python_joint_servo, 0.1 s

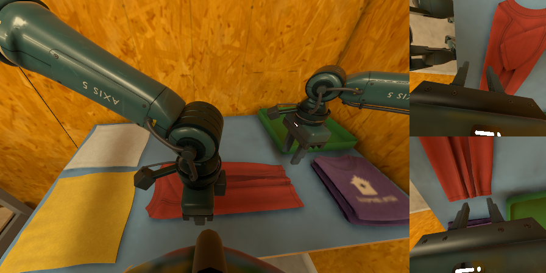R joints 111 52 -111 108 -79 83 -44, 437 -240 909, -1 -1 -100, 99 12 -1, 40. L joints 126 13 -112 126 -66 61 10, 273 15 911, 0 0 -100, 100 0 0, 40. Torso joints 310. Base. Camera 113 2 1247, 76 2 -65, 2 -100 0
right.servo_j([1.939, 0.915, -1.934, 1.887, -1.379, 1.451, -0.776])
right.gripper.move(0.040)
left.servo_j([2.200, 0.222, -1.960, 2.206, -1.157, 1.057, 0.181])
left.gripper.move(0.040)
torso.move(0.310)
base.move(0.000, 0.000, 0.000)

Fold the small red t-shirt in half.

right.servo_j([1.914, 0.832, -1.915, 1.819, -1.375, 1.438, -0.804])
base.move(-0.007, -0.001, -0.036)
